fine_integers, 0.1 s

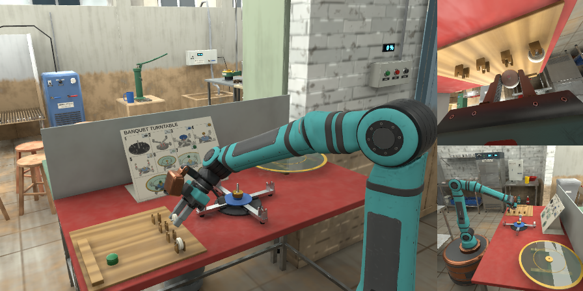R 526 380 78, -8 69 -72, -99 -11 0, 35. Camera -443 540 626, 91 -29 -30, -31 -95 -3
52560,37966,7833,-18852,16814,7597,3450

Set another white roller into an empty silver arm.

52753,32331,8216,-16032,18929,6458,2150
